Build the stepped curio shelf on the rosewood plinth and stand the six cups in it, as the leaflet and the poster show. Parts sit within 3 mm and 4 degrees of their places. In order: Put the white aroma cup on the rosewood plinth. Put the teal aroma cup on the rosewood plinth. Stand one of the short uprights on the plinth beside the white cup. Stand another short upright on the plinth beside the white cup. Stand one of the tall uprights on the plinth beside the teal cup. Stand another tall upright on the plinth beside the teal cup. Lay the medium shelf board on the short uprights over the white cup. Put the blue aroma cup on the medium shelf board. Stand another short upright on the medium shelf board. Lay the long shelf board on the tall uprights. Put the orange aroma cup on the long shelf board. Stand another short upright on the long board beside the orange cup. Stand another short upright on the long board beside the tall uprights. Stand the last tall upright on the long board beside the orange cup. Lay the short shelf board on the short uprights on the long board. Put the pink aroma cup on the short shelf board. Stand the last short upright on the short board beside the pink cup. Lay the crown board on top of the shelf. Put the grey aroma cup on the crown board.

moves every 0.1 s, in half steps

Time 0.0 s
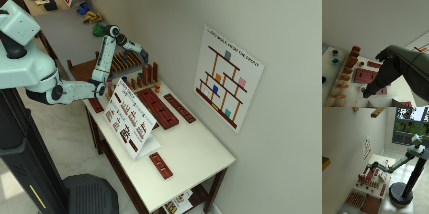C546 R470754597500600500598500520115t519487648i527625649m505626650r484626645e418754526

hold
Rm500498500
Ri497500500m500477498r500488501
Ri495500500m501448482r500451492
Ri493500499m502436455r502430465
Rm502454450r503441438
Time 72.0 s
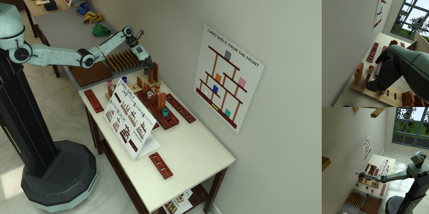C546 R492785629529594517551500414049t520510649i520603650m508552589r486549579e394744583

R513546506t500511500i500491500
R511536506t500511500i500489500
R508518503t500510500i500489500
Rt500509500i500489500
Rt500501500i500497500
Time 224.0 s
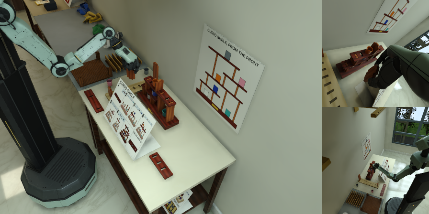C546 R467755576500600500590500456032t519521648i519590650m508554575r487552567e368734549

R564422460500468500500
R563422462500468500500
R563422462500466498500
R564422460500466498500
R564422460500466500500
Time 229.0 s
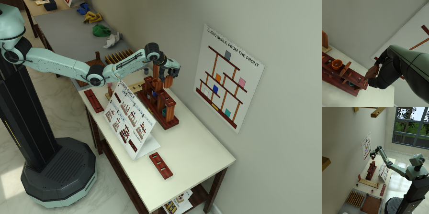C546 R523743541500600500584500554032t519521648i519590650m508554575r487552567e426729524

R500532500e502532500
R500536500e502536500
R500540500e500540500
R500538500e500538500
R500536500e500536500
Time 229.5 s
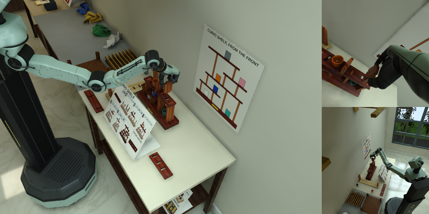C546 R523754541500600500584500554032t519521648i519590650m508554575r487552567e426739524

R498534500e500536500
R498534500e500536500
R500532500e502532500
R500526500e504528500
R500516500e504520500
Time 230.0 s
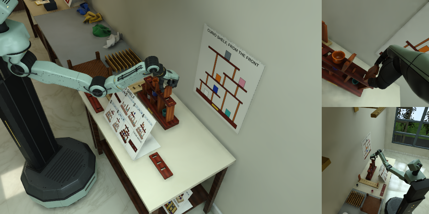C546 R523762541500600500584500554032t519521648i519590650m508554575r487552567e426748524

R500506500
hold
hold
hold
hold
R500504500
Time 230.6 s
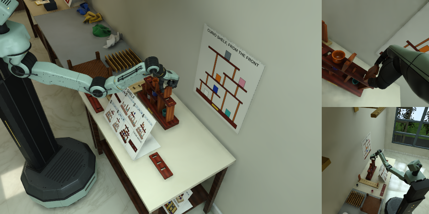C546 R523763542500600500584500554032t519521648i519590650m508554575r487552567e426749524

R500508500
R500510498500502502500
R500512498
R502512500
R500512500
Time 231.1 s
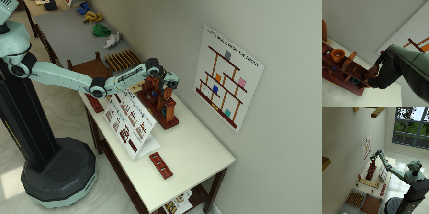C546 R523765541499600500585500553032t519521648i519590650m508554575r487552567e426750524

R498510500
R500510500
R500510500
R500510500
hold
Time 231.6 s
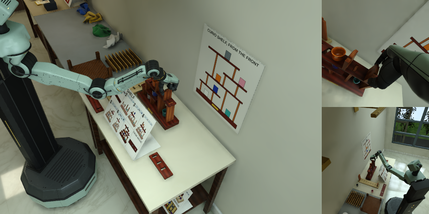C546 R523768541500600500585500553032t519521648i519590650m508554575r487552567e425752524

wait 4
Rt501514498i502486498
Rt500503500i500497500
Rt500499500i500501500
hold
Rt500499500
Ri500501500
Rt500497500i500504500
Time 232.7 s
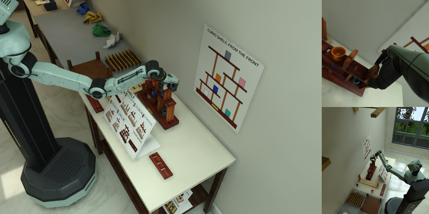C546 R523769541499600500585500553036t519518649i519593650m508554575r487552567e425752524

Rt500493500i500508500m500499505r500498504
Rt500490500i500510500m500498509r500499506
Ri500509500m500499510r500499506
Ri500505500m500500507r500499507
Rm500500505r500499506
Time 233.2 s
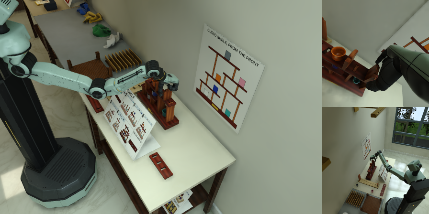C546 R523769541499600500585500553051t519508649i519604650m508553587r487549576e425752524

R500494500r500499505
R500472500m500500502
R498452500
R498448506500504500500
R495456518502510500500
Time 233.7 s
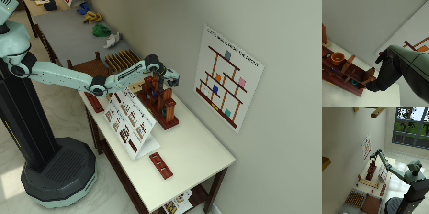C546 R523759542500600500586500551051t519508649i519604650m508552589r487549580e427748525

R491464540504518498500
R486474558506528498500
R481482569508534498500
R481486575508536498500
R481492575508536498500
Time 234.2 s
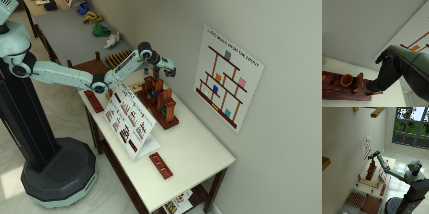C546 R519753560503600507597495524051t519508649i519604650m508552589r487549580e425753536

R481494575508536498500
R479496575508536498500
R481496575508536498500
R481502573508536498500
R481508573508536498500
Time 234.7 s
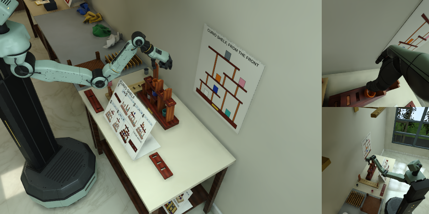C546 R514752581509599514599493488051t519508649i519604650m508552589r487549580e420758553

R479514575508536498500
R479518575508536498500
R479524575508536498500
R481530575508536498500
R481536575508536498500
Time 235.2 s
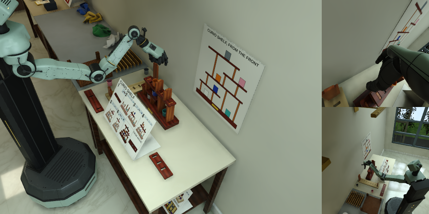C546 R508759602516597518588494454051t519508649i519604650m508552589r487549580e412761570

R481540575508538498500
R479542575508538498500
R479542575508536498500
R479544575508536496500
R481546573508536496500
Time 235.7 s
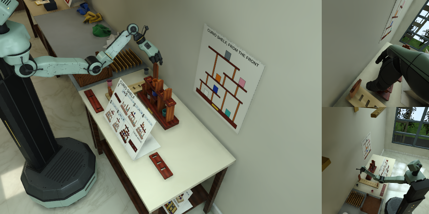C546 R503771623525595519566497425051t519508649i519604650m508552589r487549580e405758584

R483548567508532498500
R484550557506526498500
R489542536504518498500
R493532520504510500500
R498516506
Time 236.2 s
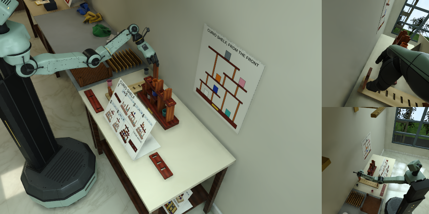C546 R501782634529594518551500414051t519508649i519604650m508552589r487549580e402750593

R500504500500500500500
hold
hold
hold
R500502500t500501500
R504514502t500504500i500497500
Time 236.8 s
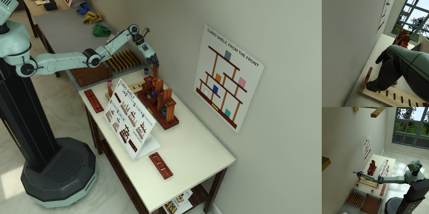C546 R501783634529594518551500414051t519508649i519604650m508552589r487549580e402750593

R508526504t500508500i500493500
R512532506t500510500i500490500
R512534506500498500500t500511500i500489500
R508528504t500510500i500489500
R506520502t500510500i500489500
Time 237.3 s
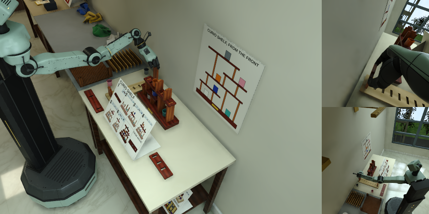C546 R503791636529594518552500414032t519520649i519592650m508552589r487549580e403747593

R504510502t501501500i501497500
Rt501509498i502490498m500500497r500500497
R500502500t502517497i503482496m500500496
Rt501520496i502481496r500500496
Rt501522496i502479496m500500496r500500497
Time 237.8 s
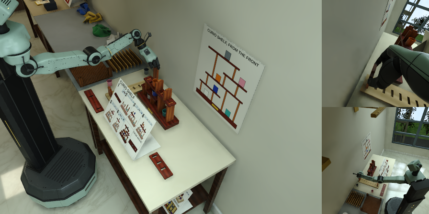C546 R504792636529594518552500414031t520521648i520590650m508552585r487549576e403746593

Rm500500496r500500497
Rm500500496r500500497
Rm500500496r500501497
hold
Rm500500496r500501497
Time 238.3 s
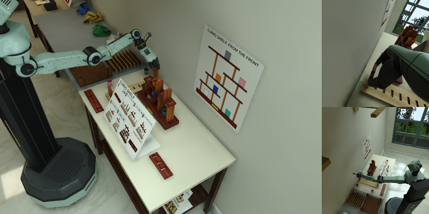C546 R504792636529594518552500414031t519521648i519590650m508553579r487550572e403746593

R500496500
R500478500m500501498r500501497
R500458498
R500446490500494500500
R499442482500486500500
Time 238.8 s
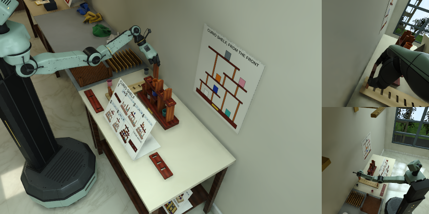C546 R504783635529594519555500416031t519521648i519590650m508554576r487551568e403747593

R499444474500482500500
R499446468500476500500
R497444464500472500500
R495442460500470500500
R498442454500466500500
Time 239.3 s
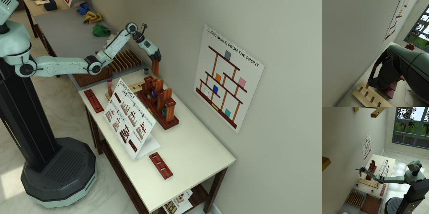C546 R503767626523594525574500433032t519521648i519590650m508554576r487551568e404758585

R498442454500464500500
R498442454500464502500
R498444454500464502500
R498446454500464500500
R500452454502464500500
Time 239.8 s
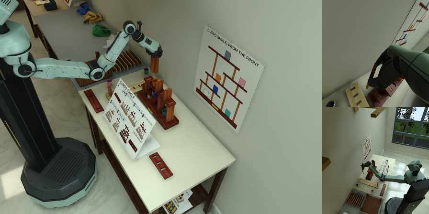C546 R502752613513594531593500463031t519521648i519590650m508554576r487551568e410760574

R500458454502464502500
R498462454500464500500
R498468454500464500500
R498472454502464502500
R498476454502466502500
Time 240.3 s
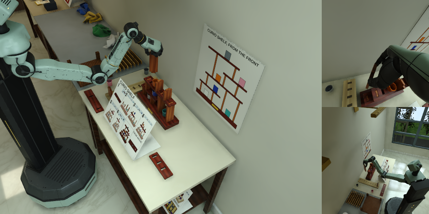C546 R500743601501594534600500497031t519521648i519590650m508554576r487551568e417758561

R500480456500466500500
R500484456500464500500
R498488456502464502500
R498490454502464502500
R498492454502464500500
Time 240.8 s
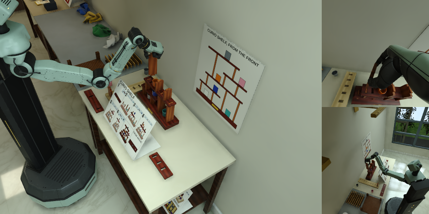C546 R499739588490594532595500531031t519521648i519590650m508554576r487551568e423753548

R500496456502466500500
R499500462500470500500
R499506470500474502500
R497514480500482502500
R499518486500490500500
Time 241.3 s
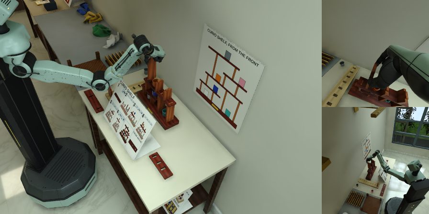C546 R499741580482594529585500553031t519521648i519590650m508554576r487551568e426750538

R500512494
R500504498
hold
Rt500521496m500501499r500501499
hold
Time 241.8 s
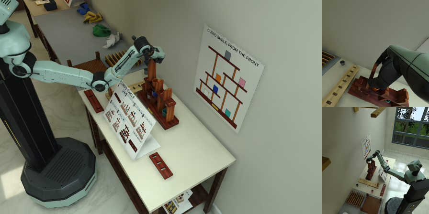C546 R499743579482594529584500553032t518521648i519590650m508554576r487552568e425751537

hold
R500502500502500500500
R500506498502500502500
R502510496502500502500
R502510496504500502500
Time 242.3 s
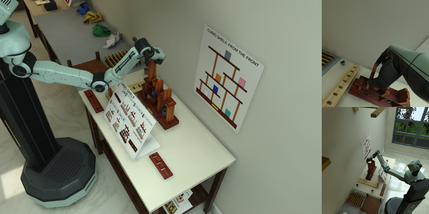C546 R499744579481593530584500553032t518521648i519590650m508555576r487552567e425752537

R500510498
R500510500
R500510500
R500512500
R500516500
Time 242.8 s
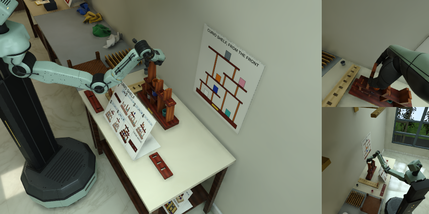C546 R499746579481593531584500554032t518521648i519590650m508555576r487552567e425753536

R502520500
R502498500500500500500
Rt502520497
hold
hold
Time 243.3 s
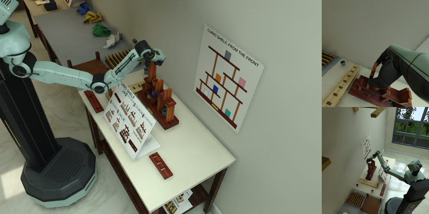C546 R499746579481593531584500554032t518521648i519589650m508555576r487552567e424753536

hold
hold
R500492500
R500486500
R500488500
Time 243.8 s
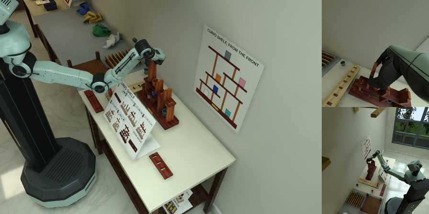C546 R499744579481593531584500554031t518521648i519589650m508555576r487552567e425752536

hold
hold
hold
hold
R498502498
R498506498502500500500
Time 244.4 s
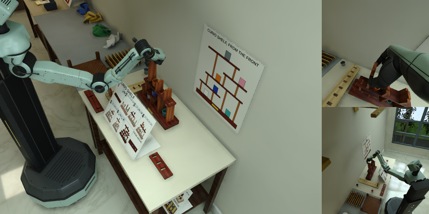C546 R499745579481593531584500554030t519522648i519588650m508555576r487552567e425752536

R500510500504502502500
R500510500t502520496
R500512498
R500512500
R498510500
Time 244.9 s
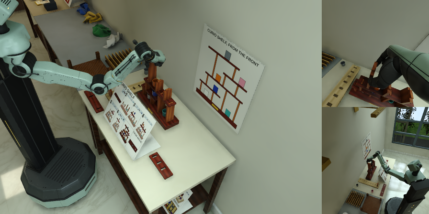C546 R499747579480592533585499553029t519523648i519588650m508555576r487552567e424754536

R498512500
R500516500
R502518500
hold
hold
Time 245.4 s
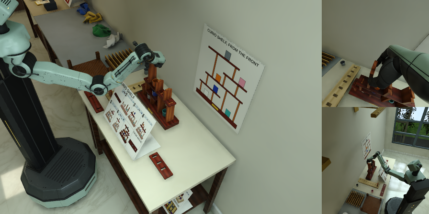C546 R499749579480592533585499553029t520523648i519588650m508555576r487552567e423756535

hold
hold
hold
R500494500
R500486500
R500486502
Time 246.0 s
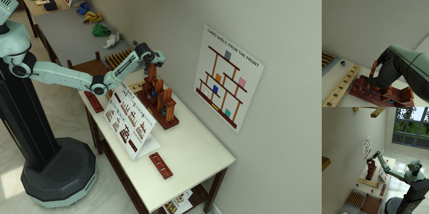C546 R499748579480592533585500553029t519523648i519588650m508555576r487552567e424755535

hold
hold
hold
hold
R500502498502500502500
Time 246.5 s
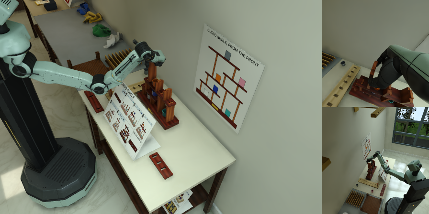C546 R499747579480592533585500553031t519521648i519589650m508555576r487552567e424754536

R498504496506500502500
R498508496506500502500
R500510498504500502500
R500510500
R500510500
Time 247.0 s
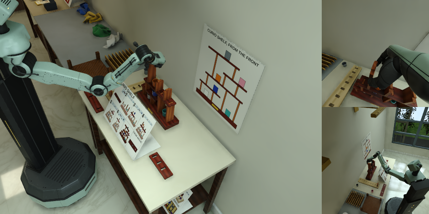C546 R499749579478591536585499553032t520521648i519590650m508555576r487552567e423756534

R500514500
R500518500
R502500500
hold
hold
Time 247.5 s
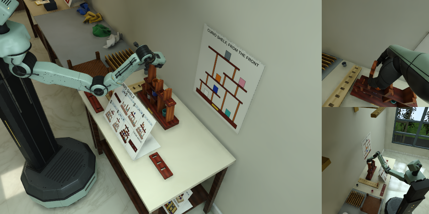C546 R499749579478591536585499553032t520521648i519590650m508555576r487552567e424756534

hold
hold
hold
R500490500
R500480500t500520497
